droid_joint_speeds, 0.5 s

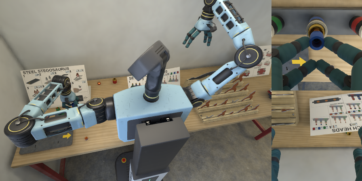R joints 7 139 25 86 143 -115 -72, 328 -341 532, 0 0 -100, 0 100 0, 112, tips 19 -66 131, 19 66 131, -19 66 131, -19 -66 131. L joints 74 110 -78 131 -88 84 -69, 298 422 156, 0 0 -100, 0 -100 0, 15, tips 19 16 130, 19 -16 130, -19 -7 127, -19 6 127. Torso joints 778. Base. Camera -317 171 922, 65 -18 -74, -21 -98 5

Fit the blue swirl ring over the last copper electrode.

[0.00, 0.00, 0.00, 0.00, 0.00, 0.00, 0.00, 0.00, 0.000, 0.000, 0.000, 0.000, 0.000, 0.000, 0.000, 0.000, 0.000, 0.000, 0.000, 0.000, -0.02, 0.00, -0.02, 0.00, -0.02, -0.04, 0.00, 0.99, 0.000, 0.000, 0.000, 0.000, 0.000, 0.000, 0.000, 0.000, 0.000, 0.000, 0.000, 0.000, 0.000, 0.000, 0.000, 0.000]
